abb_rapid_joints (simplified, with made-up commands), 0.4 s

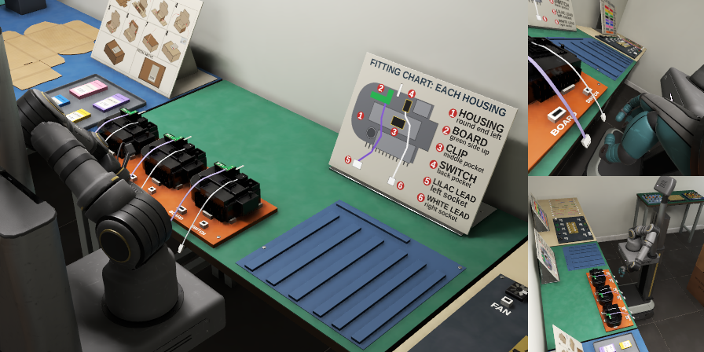R joints -107 51 -45 107 4 63 159, 276 263 41, 34 0 -94, 1 -100 0, 14, tips 14 20 91, 14 58 92, 5 36 62. Torso joints 550. Base. Camera -512 -936 1079, 57 61 -55, 73 -69 -1
MoveAbsJ [-107.1,50.7,-45.2,106.9,3.8,62.8,159.1], v10, fine, tool0;
g_MoveTo 14.2;
Set_thumb [14.3,20.5,90.8];
Set_index [14.5,58.2,91.6];
Set_middle [5.1,36.3,62.1];
Set_torso [549.8];
Set_base [0.0,0.0,0.0];

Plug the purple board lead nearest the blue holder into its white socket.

MoveAbsJ [-94.8,53.3,-39.4,97.8,8.1,70.0,148.1], v150, fine, tool0;
g_MoveTo 14.1;
Set_thumb [14.4,21.0,90.5];
Set_index [14.5,58.1,91.4];
Set_middle [5.1,36.3,62.2];
Set_base [0.0,-0.1,0.0];
